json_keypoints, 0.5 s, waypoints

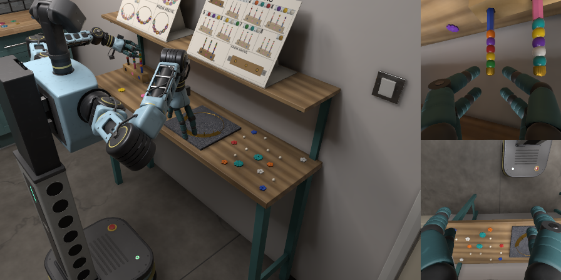R 251 -350 1071, 0 0 -100, 0 100 0, 112, tips 19 -66 131, 19 66 131, -19 66 131, -19 -66 131. L 610 483 975, 81 -35 -47, 39 92 0, 31, tips 19 24 131, 19 -23 131, -19 -23 131, -19 23 131. Base. Camera -314 -1143 1706, 54 61 -58, 75 -66 1
{"right": {"points": [251.6, -350.2, 1191.5, 250.9, -415.6, 1071.2, 251.2, -283.9, 1071.7], "thumb": [18.5, -65.9, 131.1], "index": [18.6, 65.7, 131.2], "middle": [-18.6, 65.7, 131.2], "ring": [-18.6, -65.8, 131.2]}, "left": {"points": [512.6, 524.5, 1030.8, 620.1, 506.0, 974.6, 600.0, 459.3, 974.6], "thumb": [18.9, 23.8, 131.0], "index": [18.6, -23.2, 131.4], "middle": [-18.6, -23.0, 131.3], "ring": [-18.6, 22.9, 131.4]}, "base": [0.0, 0.0, 0.000]}

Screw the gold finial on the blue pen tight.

{"right": {"points": [250.8, -349.9, 1191.7, 250.3, -415.3, 1071.5, 250.6, -283.6, 1072.0], "ring": [-18.6, -65.7, 131.2]}, "left": {"points": [442.8, 530.9, 1034.5, 553.3, 553.0, 977.9, 541.3, 476.5, 977.6], "thumb": [18.9, 36.7, 130.9], "index": [18.6, -37.1, 131.3], "middle": [-18.6, -37.3, 131.2], "ring": [-18.6, 37.3, 131.3]}}
